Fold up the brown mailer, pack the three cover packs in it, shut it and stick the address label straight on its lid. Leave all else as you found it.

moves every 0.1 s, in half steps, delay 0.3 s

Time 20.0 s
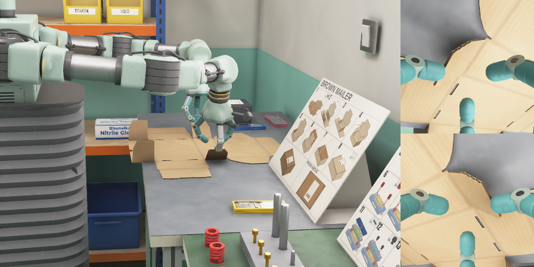C515 R514615655496597526423513438044t500470633i526515630m474515633e477552581 L503615718505597475594487468044t500530633i526486630m474485632e431557745

R488506545524500505500i502501504 L505504452476500497500i502498505
R490508542522500505500i506503506 L504508454478500497500i506496507
R490510542520500503500i508504506 L504510454480500497500i507496506
R490510542520500503500i507504504 L504510454480500497500i506497503
R488516537518500503500 L504514456482500495500i505497502
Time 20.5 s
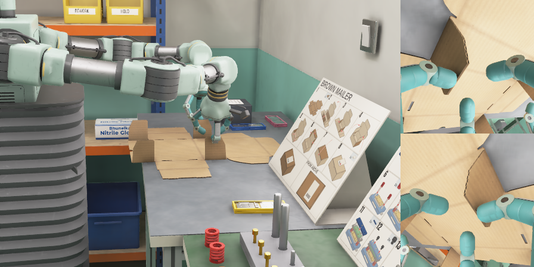C515 R512614665493591540422520440039t500470633i519511630m474515633e477556583 L505614708507592460593480470039t500530633i519488630m474485632e431560744

R490522534516500503500i504503501 L504520460484500495500i504498501
R492528532514500501500 L504528464486500497500i503498500
R493532528512500501500 L504532470488500497500
R493532522510500501500i501501499 L501534476492500498500i501500499
R495526512i500500499 L499526484494500498500i500500499
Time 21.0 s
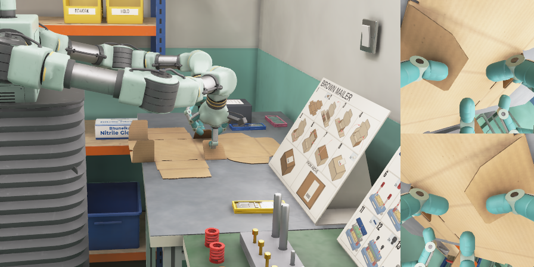C515 R510619675490584553422526443045t500470633i527516634m474515633e475565586 L507618698509584447593473473046t500530633i528484634m474485632e431568741

L499514490i499501499
R499490490498500500500i500499500 L496490506502500500500
R502462470492500500500i500499500 L493460526510500503500i499501500
R509434448486500497500 L491434548516500503500
R510420434480500495500i499500500 L487418561520500503500i499500500
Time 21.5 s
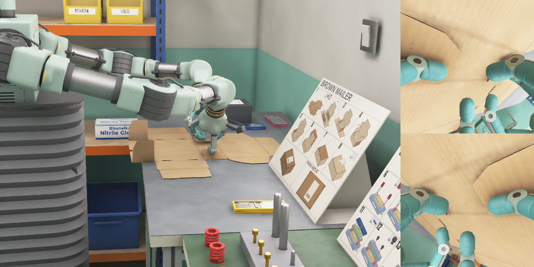C515 R510623678490582556422528444045t500470633i527516633m474515633e474568588 L507623695510582444592471474045t500530633i528485633m474485632e431572739

R510428432474500495500 L485428563526500505500
R511446439470500494500 L489444559530498506500e512442505
R513462447466500494500 L495462552534500508500e519452489
R515474451464500494500 L497474548536500508500
R512480463470500494500 L498482536530500506500
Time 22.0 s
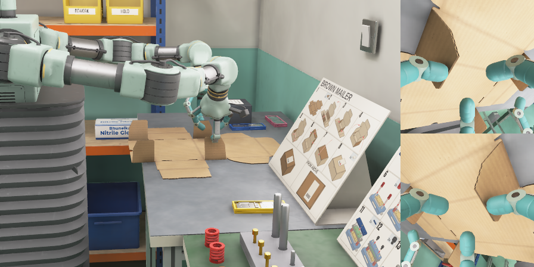C515 R512610666493589544422522441045t500470633i527515633m474515633e477557582 L505610707508590456593478471045t500530633i526485633m474485632e430561744

R505488476482500497500 L497488520518500503500
hold
hold
hold
R502508502479500489500t500506500i496498500m503498500 L477492479506524498500t500502501i503498502m497498502
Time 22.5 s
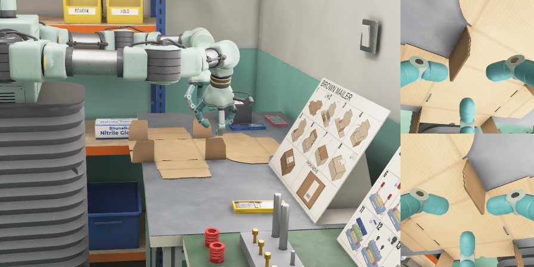C515 R515606657496597524423512437045t500470633i526515633m474515633e477546584 L505606716504597476594488467045t500530633i526485632m474485632e433552744

R506522506461502478500i490494500m509494500 L454488459510550495500t500506506i510494512m490494512
R504536508461502476500t500506500 L439486447514568493500t500514514i512493514m488493514
R502546506475502483500t500504500i496497500m504497500 L435488446514570493500i509495510
R500552502488500491500i497498500m503498500 L437488445514570495500m496498504
R498552500t500503500i499499500 L437488441514570495500t500504502
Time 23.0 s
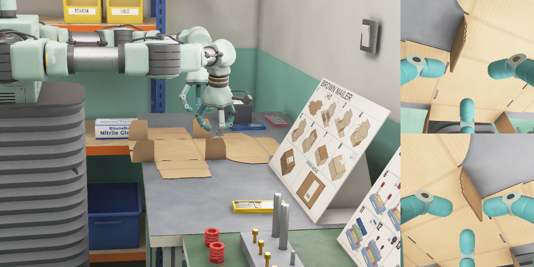C515 R516610658505600507424509436030t500476633i519511633m480511633e476543593 L499605711502598481583488445063t500537640i535479643m465480643e431550746

R498534498498500500500t500503500 L437490443514572495500t500501499
Rt500502498i495497497m505498497 L437496445516570495500
Rt500501500i499500500m501500500 L437510447516570495500
L439530449514566497500
Ri502501501m498501501 L456564462510548499500
